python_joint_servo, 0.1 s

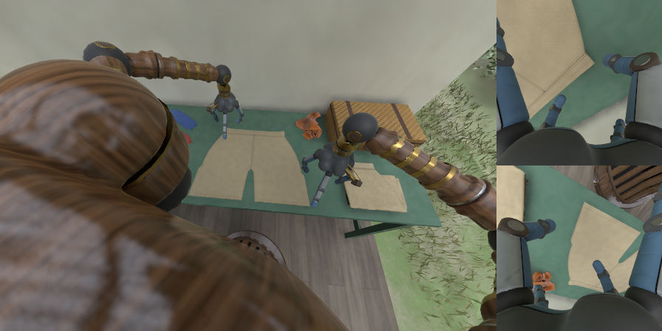R joints 31 72 -91 120 74 -98 -13, 521 -13 1017, 0 -1 -100, -21 98 -1, 108, tips 0 -70 179, 146 0 158, 0 58 179, -146 0 158. L joints 75 89 -115 93 88 -64 -38, 604 581 906, 0 0 -100, -53 85 0, 107, tips 0 70 179, 146 0 157, 0 -57 179, -146 0 157. Torso joints 415. Base. Head 37 60. Camera 90 43 1642, 39 30 -87, 60 -80 0
right.servo_j([0.533, 1.265, -1.590, 2.098, 1.294, -1.716, -0.231])
right.gripper.move(0.108)
right.move_thumb(0.000, -0.070, 0.179)
right.move_index(0.146, 0.000, 0.158)
right.move_middle(0.000, 0.058, 0.179)
right.move_ring(-0.146, 0.000, 0.158)
left.servo_j([1.306, 1.561, -2.014, 1.631, 1.527, -1.124, -0.670])
left.gripper.move(0.107)
left.move_thumb(0.000, 0.070, 0.179)
left.move_index(0.146, 0.000, 0.157)
left.move_middle(0.000, -0.057, 0.179)
left.move_ring(-0.146, 0.000, 0.157)
torso.move(0.415)
base.move(0.000, 0.000, 0.000)
head.move(0.648, 1.049)

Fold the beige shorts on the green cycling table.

right.servo_j([0.435, 1.254, -1.598, 2.085, 1.275, -1.702, -0.172])
right.gripper.move(0.087)
right.move_thumb(0.000, -0.059, 0.179)
right.move_middle(0.000, 0.045, 0.179)
left.servo_j([1.304, 1.557, -2.017, 1.627, 1.523, -1.121, -0.670])
left.gripper.move(0.086)
left.move_thumb(0.000, 0.058, 0.179)
left.move_index(0.146, 0.000, 0.158)
left.move_middle(0.000, -0.044, 0.179)
left.move_ring(-0.146, 0.000, 0.158)
